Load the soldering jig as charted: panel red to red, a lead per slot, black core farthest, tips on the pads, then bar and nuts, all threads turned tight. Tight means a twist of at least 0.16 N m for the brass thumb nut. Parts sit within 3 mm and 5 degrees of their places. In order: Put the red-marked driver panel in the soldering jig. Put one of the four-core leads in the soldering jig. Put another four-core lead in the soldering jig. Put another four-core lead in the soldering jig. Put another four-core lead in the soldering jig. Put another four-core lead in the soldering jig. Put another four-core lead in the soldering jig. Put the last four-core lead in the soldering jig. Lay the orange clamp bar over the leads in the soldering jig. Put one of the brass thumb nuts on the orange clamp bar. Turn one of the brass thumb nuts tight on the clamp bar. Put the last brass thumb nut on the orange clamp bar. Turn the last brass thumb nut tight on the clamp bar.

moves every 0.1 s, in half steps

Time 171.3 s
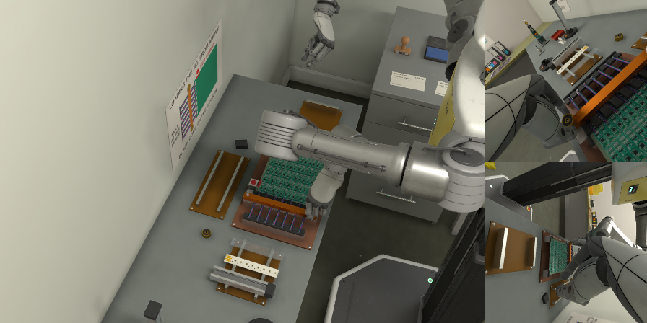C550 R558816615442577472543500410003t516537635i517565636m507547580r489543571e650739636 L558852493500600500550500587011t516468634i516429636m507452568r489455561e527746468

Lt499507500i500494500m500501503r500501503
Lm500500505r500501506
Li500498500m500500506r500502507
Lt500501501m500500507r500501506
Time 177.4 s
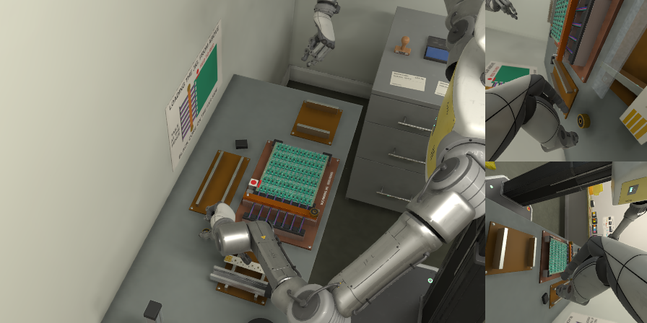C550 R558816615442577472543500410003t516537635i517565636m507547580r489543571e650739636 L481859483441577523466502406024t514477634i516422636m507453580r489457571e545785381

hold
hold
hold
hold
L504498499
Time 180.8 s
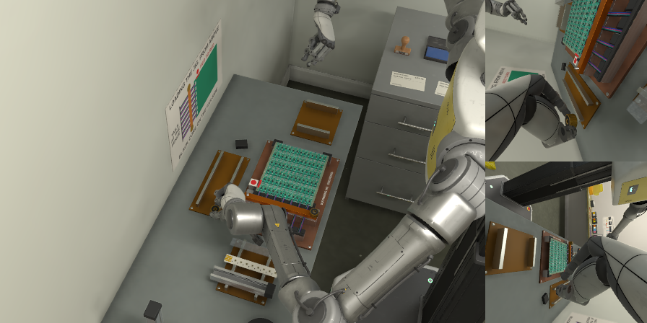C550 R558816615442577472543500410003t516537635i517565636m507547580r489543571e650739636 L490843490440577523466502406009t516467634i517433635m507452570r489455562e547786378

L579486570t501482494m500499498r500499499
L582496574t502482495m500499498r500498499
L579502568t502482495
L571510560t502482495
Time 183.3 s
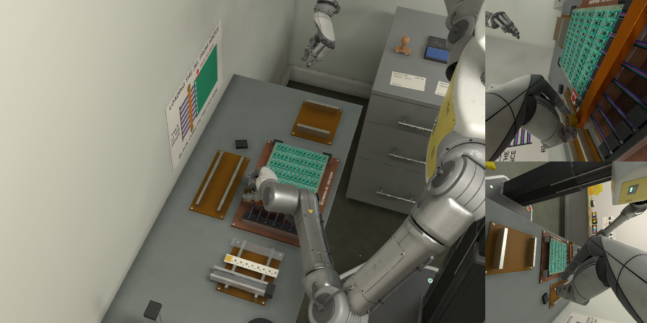C550 R558816615442577472543500410003t516537635i517565636m507547580r489543571e650739636 L511851510440577523466502406012t515469634i517432636m507451567r489453560e559807393

hold
Lt500500499i500499500
Li500499500
Lt499504500i500495500m500500501
Lt499505501m500501506r500502505
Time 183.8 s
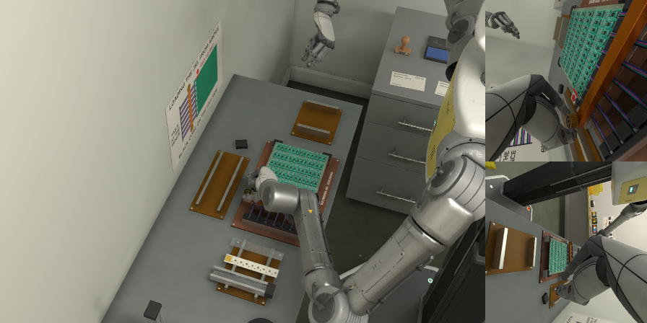C550 R558816615442576472543500410003t516537635i517565636m507547580r489543571e650739636 L511851510440577523466502406015t515471634i517429636m507451567r489453560e559807393

Li499496500r500503507
Lt500501500m500500506r500503507
L502498498499500494500t500499500m500500503r500501506
L500498498495500487500m500500502
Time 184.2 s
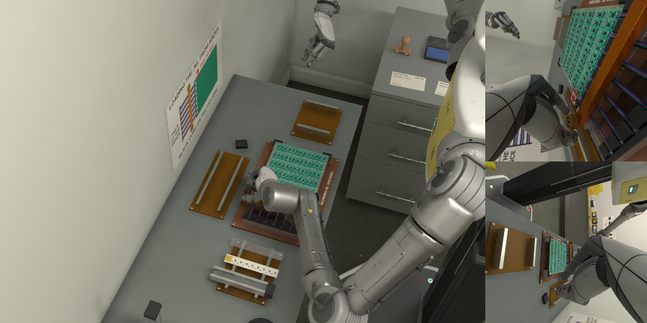C550 R558816615442576472543500410003t516537635i517565636m507547580r489543571e650739636 L511851510441578523466502406020t514474634i517425636m507452575r489457569e558807393

L498496498491500477500m500500502e458470512
L496496499488500470500m500500502r500500501
L496494501487500466500m500500502
L494496499487500466500m500500502
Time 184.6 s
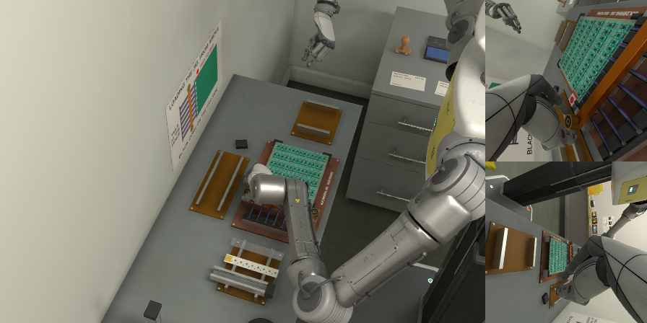C550 R558816615442577472543500410003t516537635i517565636m507547580r489543571e650739636 L511851510455587517467501406019t515474634i516425636m507452576r489457571e548799396

L496496499487500466500m500500502
L496496499487500464500m500500502
L496496499487500464500m500500502
L494496499487500464500
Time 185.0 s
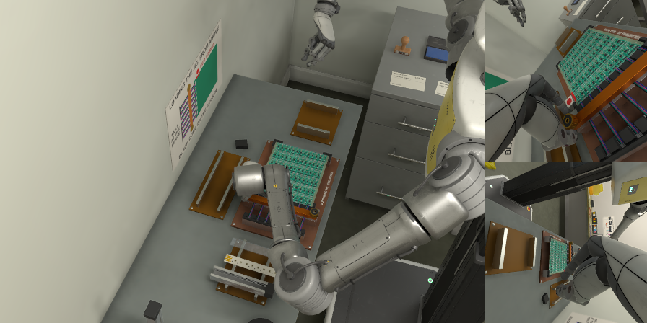C550 R558816615442577472543500410003t516537635i517565636m507547580r489543571e650739636 L510851509481598507467501406019t515474634i516425636m507453579r489457571e538789401

L496496501488500468500
L498496500491498473500
L500496498495492483500
L502498498498480492500
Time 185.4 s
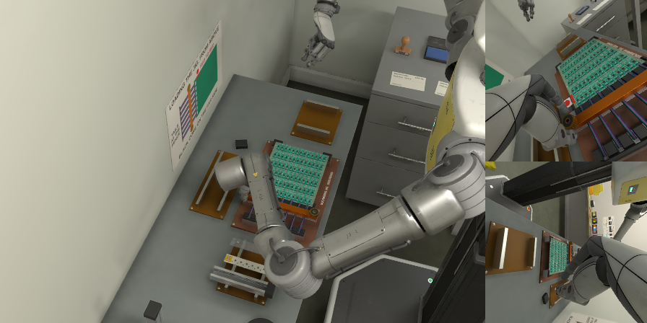C550 R558816615442577472543500410003t516537635i517565636m507547580r489543571e650739636 L510851510500600500469500405019t515474634i516425636m507453580r489457571e534785407

L502498498500462498500
L502500498500444500500
L502498498500440502500
L504498497500446502500
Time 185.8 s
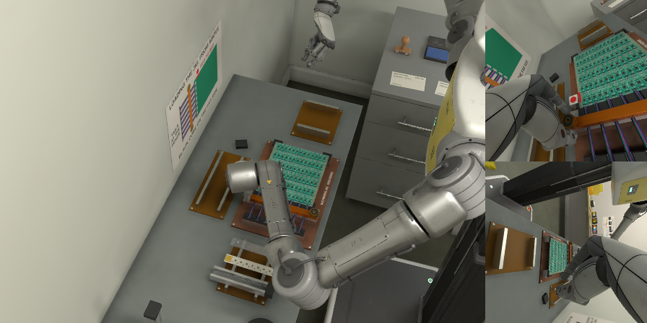C550 R558816615442577472543500410003t516537635i517565636m507547580r489543571e650739636 L510851509501600500503500400019t515474634i516425636m507453580r489457571e539791403

L502498500500460502500
hold
hold
hold
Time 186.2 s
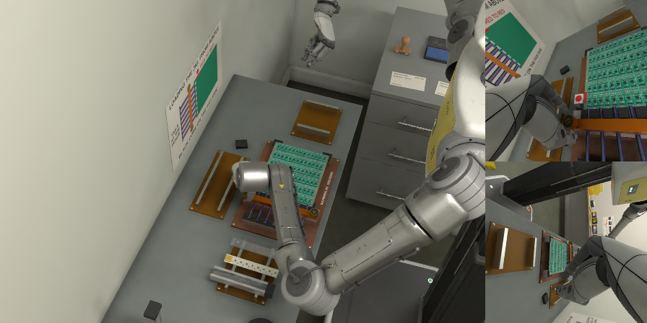C550 R558816615442576472543500410003t516537635i517565636m507547580r489543571e650739636 L510851510501600500521500402019t515474634i516425636m507453580r489457571e543796402

hold
Lt501496500i500504500
L502498498500504500500t501494500i500506500
L502500498500510500500i500506500
L502498498500518500500t501495500i500506500
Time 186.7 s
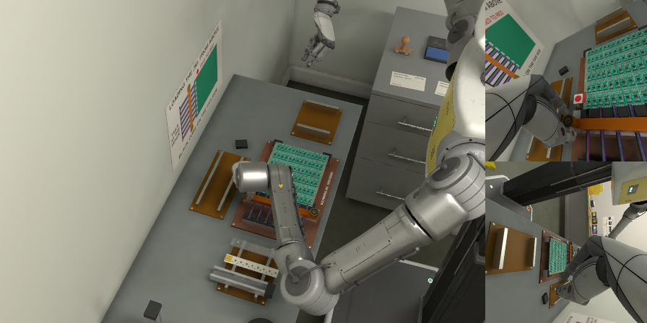C550 R558816615442576472543500410003t516537635i517565636m507547580r489543571e650739636 L510851510500600500517500402012t515469634i516430636m507453580r489457571e543795402

L502498498500530500500t500499499i500502499
L502500498500546500500t500494498i501507498m500500499r500500499
L500500498500572500500t501489497i502513496m500500496r500500497
L499500496500592500500t501486496i502515495e446438557
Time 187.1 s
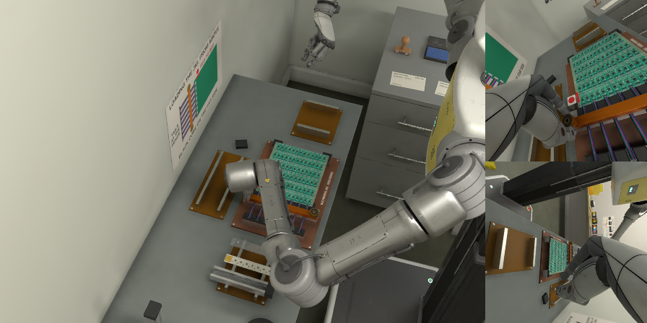C550 R558816615442577473543500410003t516537635i517565636m507547580r489543571e650739636 L510851510500600499484499401010t516468634i516432635m507452578r489457570e535786405

L502498498500602498500t501486496m500500497r500500497
L502498498500604498500t501487497m500500497r500500497
L502498498500604498500t500487497m500500497r500500497
L502496498500606498500t500487496m500500497r500500497
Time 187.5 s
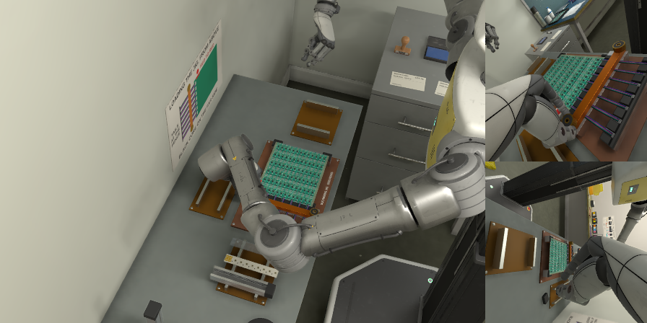C550 R558816615442577472543500410003t516537635i517565636m507547580r489543571e650739636 L510852509499600500422500437009t516467634i516432635m507452574r489457566e528778422

L502498498500606498500t500487496m500500497r500499497
L502498498498606498500t500487496m500500497r500499497
L502498498498604500500t500487497m500500497
L502496500498604500500t500487497m500500497r500499498e515476607
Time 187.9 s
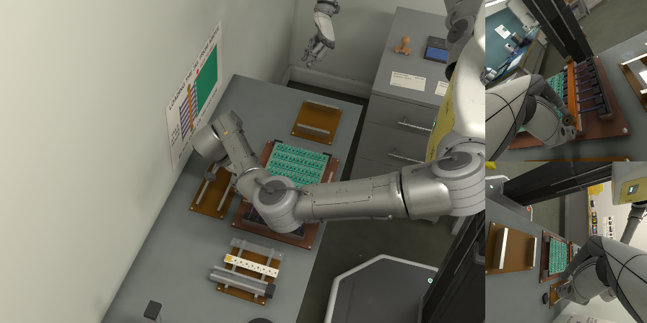C550 R558816615442577472543500410003t516537635i517565636m507547580r489543571e650739636 L510852509501600501400501499009t516467634i516432635m507452571r489456562e527774445

L502496500498604502500t500487497m500499497e512474593
L502498500498606502500t500487496r500499499e509466580
L502496498496606503500t500487496r500498499
L502496500496602503500t500487496e504468544
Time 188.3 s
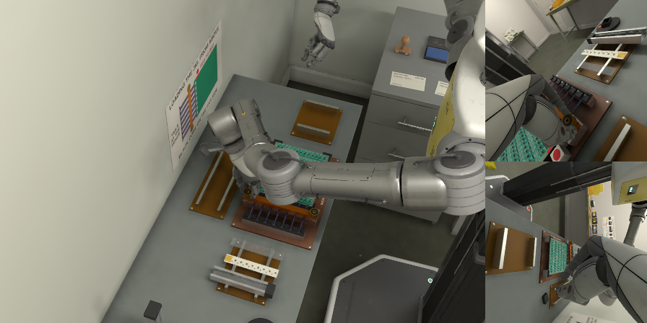C550 R558816615442577472543500410003t516537635i517565636m507547580r489543571e650739635 L510852509501600501426500567010t516467634i516432635m507451567r489454561e529768458

L502498500498592502500t500487496e498464531
L502496498498574500500t500487496
L502496498498544500500t500488497
Lt500487497
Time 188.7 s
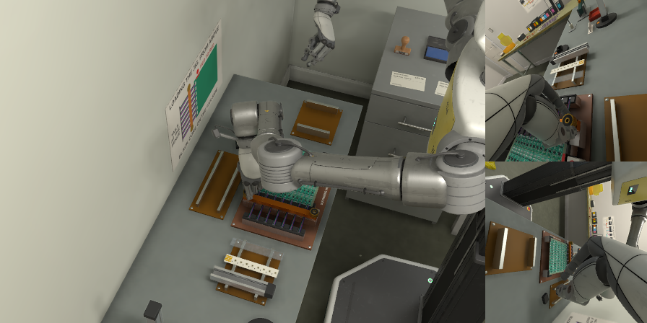C550 R558816615442577472543500410003t516537635i517565636m507547580r489543571e650739636 L510852510500600500478500598010t516467634i516432635m507451567r489453560e528762461

Lt500487497
Lt500487496
Lt500490497i502511497
Lt500497499i501504499
Lt500501500i500499500
hold
Lt500501500
Lt500501500i500499500
Lt500503500i500497500
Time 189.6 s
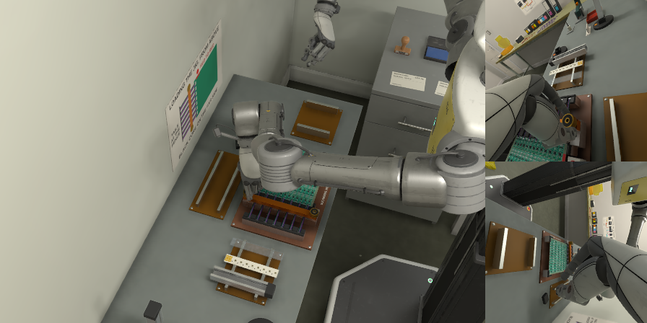C550 R558816615442577472543500410003t516537635i517565636m507547580r489543571e650739636 L510851510500600499479501598013t515469634i516429635m507451567r489453560e528762461

Lt499505500i500495500m500501504r500502503
Lm500502507r500503507
Li500498500m499502508r500503507
L500498498502498500500m499500507r500501506
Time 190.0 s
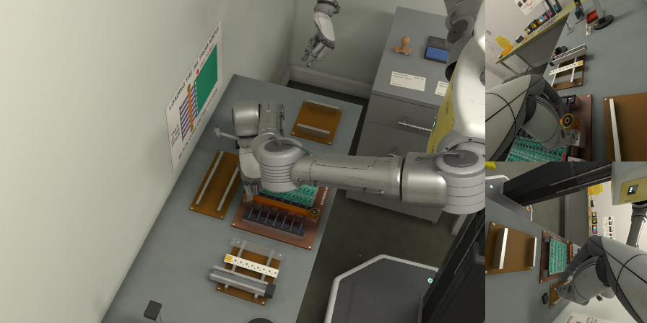C550 R558816615442577472543500410003t516537635i517565636m507547580r489543571e650739636 L510851510500600499479501598019t515474634i516424635m507454575r489456567e528762461

L485500507502486500500m500500505r500500504
L471500516500472500500r500500503
L467500521500466500500m500500502
L474498521500464502500r500500501
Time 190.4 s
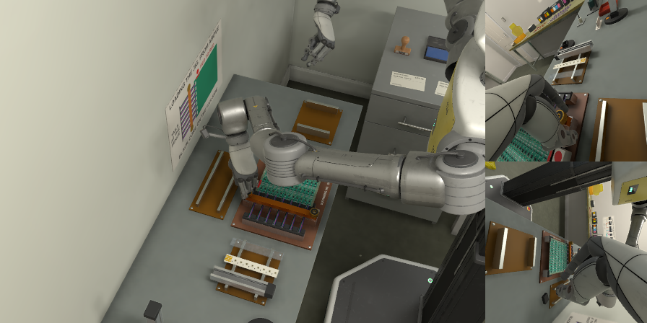C550 R558816615442577472543500410003t516537635i517565636m507547580r489543571e650739636 L504852513501600500460501592021t515474634i516421636m507453579r489456571e531764467

L484498521500464502500i500505499
L496498523500464502500m500500501
L510498520500464500500i499504500
L519498515502464500500i499502500
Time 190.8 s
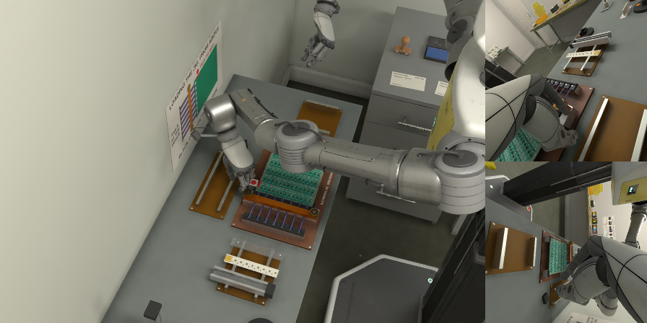C550 R558816615442577472543500410003t516537635i517565636m507547580r489543571e651739636 L503852518501600499438501578017t514474634i517428635m507454580r489456571e539767479

L525498503502464502500i499499500
L527498491500464502500e475496466
L524496479500464500500i499497500e466494452
L521496471500464500500i499495501e466496439
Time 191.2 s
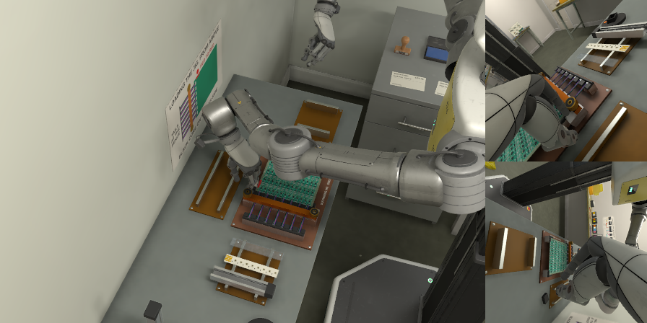C550 R558816615442576472543500410003t516537635i517565636m507547580r489543571e651739636 L507852517500600499420500560017t514474634i516429634m507453580r489456571e535766473

L515496464502464500500i499494501e464500432
L506496458502464500500i500495501
L494498456500464500500
L484498460500464500500
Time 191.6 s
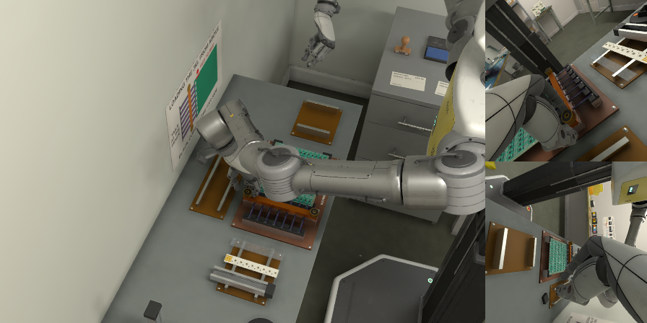C550 R558816615442576472543500410003t516537635i517565636m507547580r489543571e651739636 L507852510499600499407500537021t514474634i516420636m507453580r489456571e528766458

L476498470502464498500
L471498479502464498500i501504500
L471498489500464500500i500505499
L473498499500464502500i500507499
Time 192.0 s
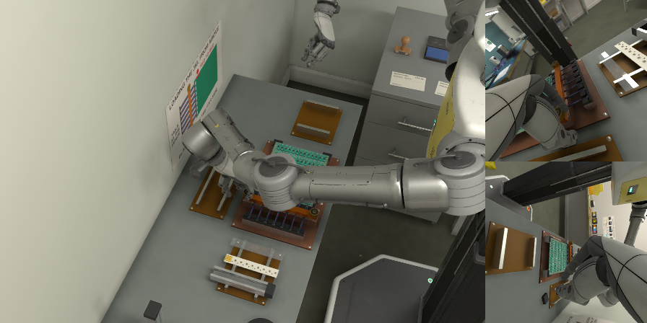C550 R558816615442577472543500410003t516537635i517565636m507547580r489543571e650739636 L502852506501600499401501512021t514474634i517421636m507453580r489456571e526767452

L480498512500464502500i500508499
L490498520502462502500i499506499
L502496522502462500500e497498496
L514498518500464500500i498498500
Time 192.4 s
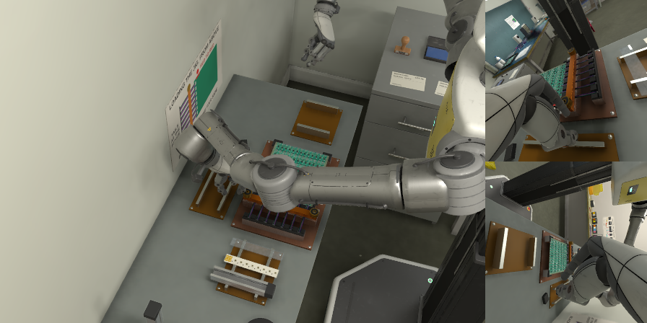C550 R558816615442577472543500410003t516537635i517565636m507547580r489543571e650739636 L499852511501600500401501485017t514474634i517430634m507453580r489456571e526767452

L522498510500464502500i498496501
L529498502502464502500i499495501
L533498492502464500500i499495501
L535498483502464500500i499495501
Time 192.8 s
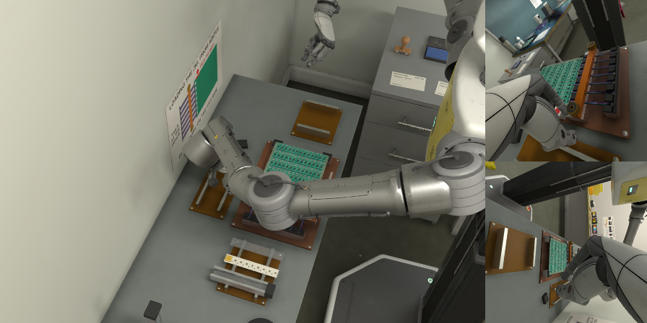C550 R558816615442576472543500410003t516537635i517565636m507547580r489543571e651739636 L505852512500600500408500460019t514474634i516426635m507453580r489456571e523767440

L531498472502464500500i500496500e493498422
L523498463502464500500e495494422
L515498460502464500500
L505500460500464500500i501503500
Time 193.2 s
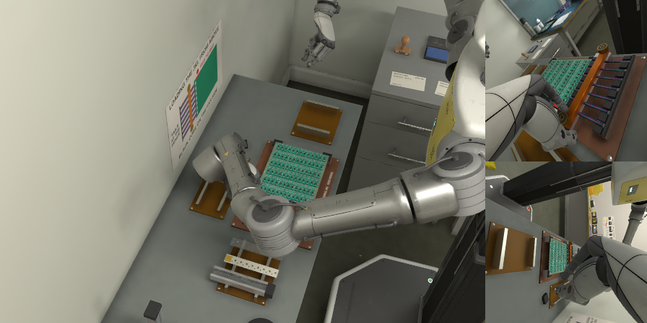C550 R558816615442576472543500410003t516537635i517565636m507547580r489543571e651739636 L509852506500600500420500440021t515474634i516421636m507453580r489456571e522766422

L493498465500466500500
L484498471502466500500i500505500
L478500480502464500500i500507499
L474498491500462500500i499506499e502492477
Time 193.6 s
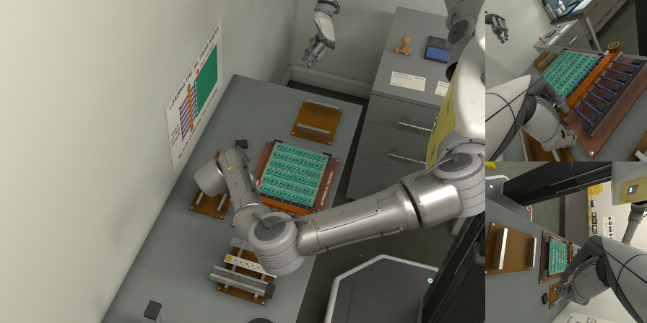C550 R558816615442576472543500410003t516537635i517565636m507547580r489543571e650739636 L506852500501600500440500420018t514474634i518426635m507453580r489456571e523765411

L476498505500462502500i498504499e498490490
L485500515500464502500
L496500521500464502500i499497500
L507498523500464502500i499495501
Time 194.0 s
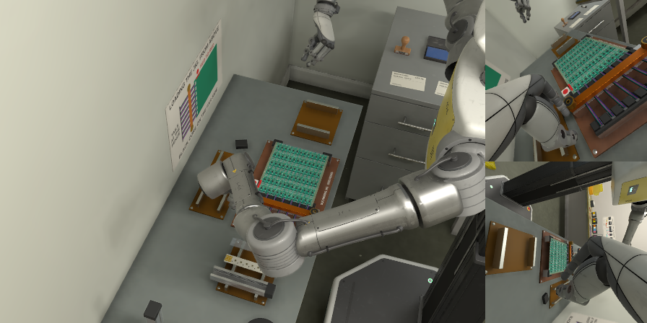C550 R558816615442577472543500410003t516537635i517565636m507547580r489543571e650739636 L503852503500600499463500407016t514474634i516430634m507453580r489456571e523763409

L518498521500464502500i499494501
L528500519500464502500i499494501
L539500511500464500500i499495501
L543500502502466500500
